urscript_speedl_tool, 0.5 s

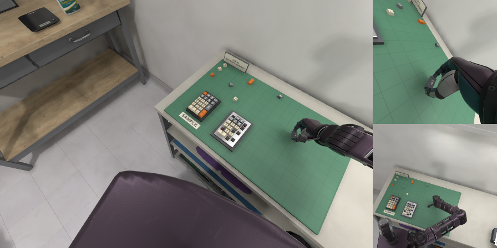R 415 541 236, 1 100 -1, 27 0 96, 18, tips 13 18 105, 12 60 105, 6 37 56, -8 34 50, -18 34 45. Base. Camera 587, 0 89 46, 100 0 0

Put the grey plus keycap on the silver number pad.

speedl(in_tool([0.082, -0.012, -0.008, 0.01, 0.01, -1.05]), a=5)
rq_move(244)
set_thumb([-0.003, 0.000, 0.000])
set_index([0.000, 0.000, 0.000])
set_middle([0.000, 0.000, 0.000])
set_ring([0.000, 0.002, -0.002])
set_little([0.000, 0.000, 0.000])
set_base([0.000, 0.000, 0.000])
